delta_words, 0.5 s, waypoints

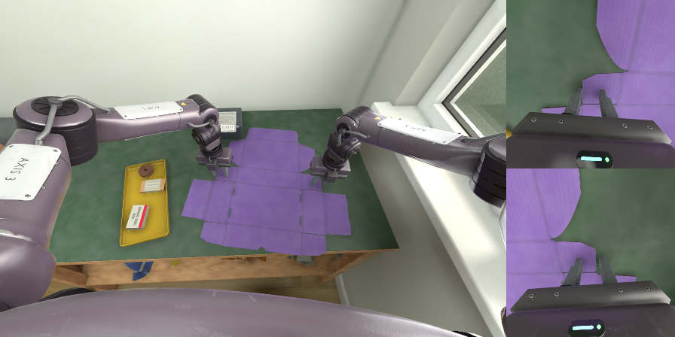R 234 658 404, -7 100 1, 99 7 -9, 32. L -119 658 447, 7 100 0, 98 -7 -16, 32. Base. Head 6 54. Camera 672, 0 82 58, 100 0 0

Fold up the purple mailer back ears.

R left 12 down 2 tipleft 1 close 1 L right 10 tipaway 0 close 1 B500501500
